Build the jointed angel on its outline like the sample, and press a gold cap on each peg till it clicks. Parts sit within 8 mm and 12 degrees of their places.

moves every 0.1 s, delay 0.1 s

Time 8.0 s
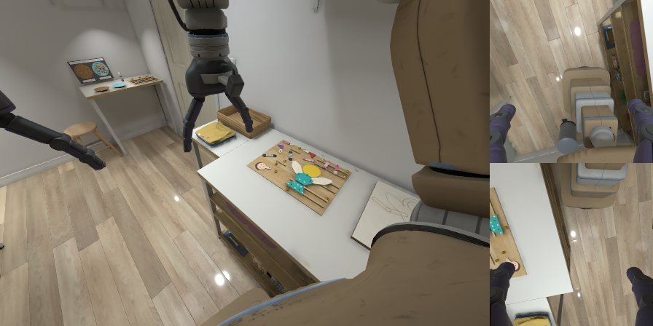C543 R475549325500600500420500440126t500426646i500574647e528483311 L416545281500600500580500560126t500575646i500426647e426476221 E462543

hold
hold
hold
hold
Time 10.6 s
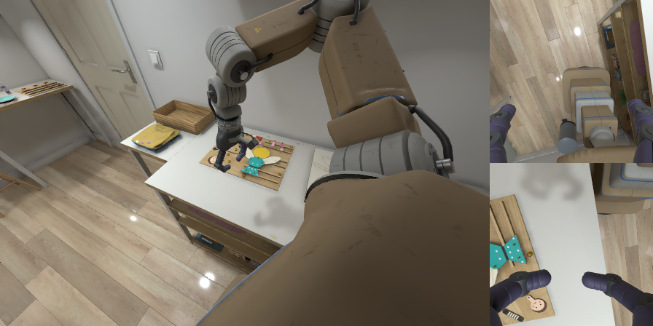C544 R494597343500600499435500424029t500472630i500518631e544507350 L407544263500600500565500576126t500575646i500426647e430476205 E450545

R522525513t500508500e517526511
R521524513t500506500
R521525513t500505500
R521525513t500504500
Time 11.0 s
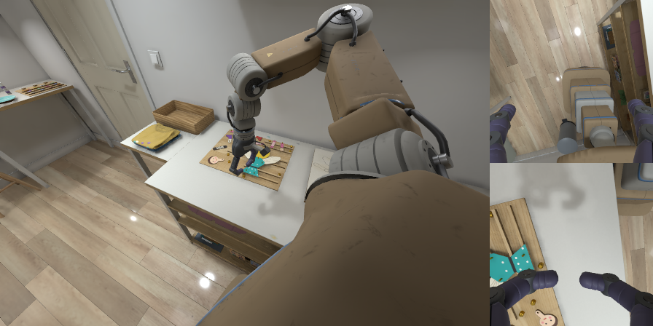C544 R503609350500600499435500424019t500480630i500516630e552518354 L407544263500600500565500576126t500575646i500426647e430476205 E450545

R522525513t500500499i500497499e518525504
R521524515t500503497i500492496e518526503
R520523518t500501499i500498499e518523502
R518520522t500501501i500503501e513518500
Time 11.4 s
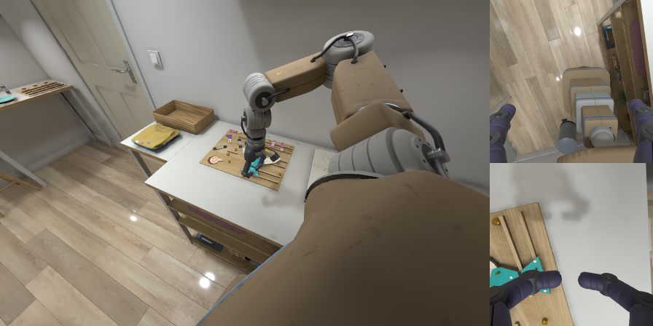C544 R512620357500600499435500424012t500483628i500512628e561528355 L407544263500600500565500576126t500575646i500426647e429476205 E450545

R515516526t500500502e510515500
R511512530e505512501
R508507532e497508501
R505504534
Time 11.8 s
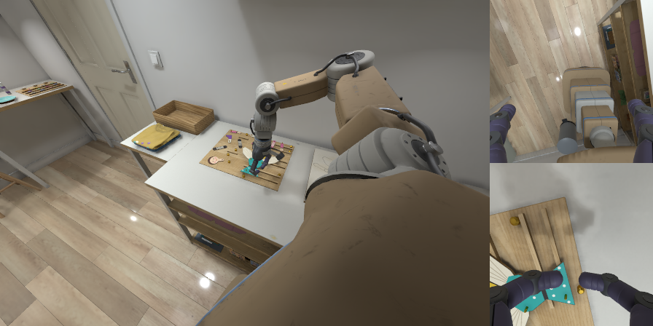C544 R518628369500600499435499424016t500483630i500516630e563534355 L407544263500600500565500576126t500575646i500426647e429477205 E450545

R503501535
R502500535
R502500536
R502501535e478509505
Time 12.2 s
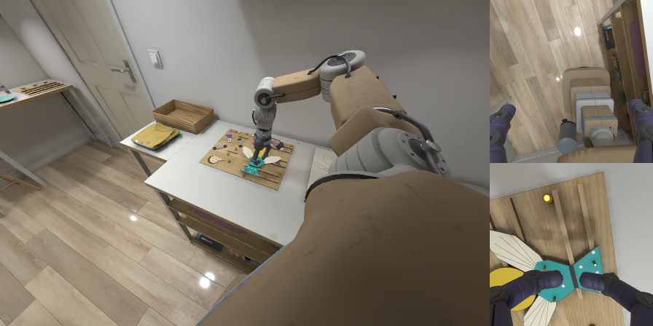C544 R520628385500600499435499424016t500483630i500516630e556533356 L407543263500600500565500576126t500575646i500426647e430476205 E450545

R502503534e474510505
R503508525501501500500e476511502
R501510517e480515501
R501506507
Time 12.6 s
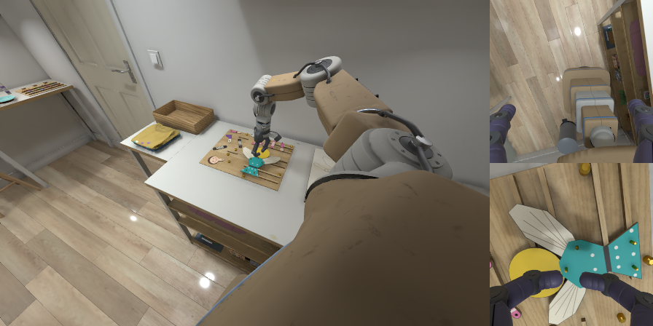C544 R521632398500600499435499424016t500483630i500516630e547539357 L407544262500600500565500576126t500575646i500426647e429476205 E450545

R501501501
hold
R500498498501500500500
hold
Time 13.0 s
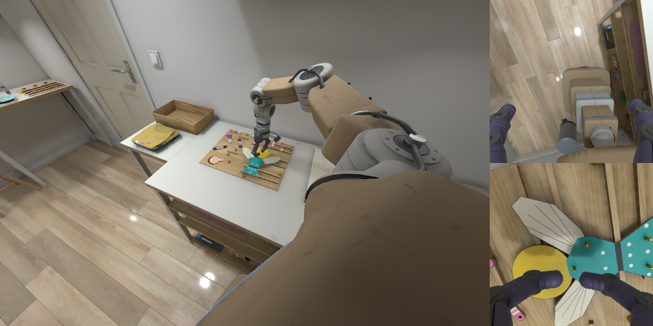C544 R521634400500600500435500424016t500483630i500516630e547540357 L407544262500600500565500576126t500575646i500426647e429476204 E450545

hold
hold
hold
R501497497
R501496496
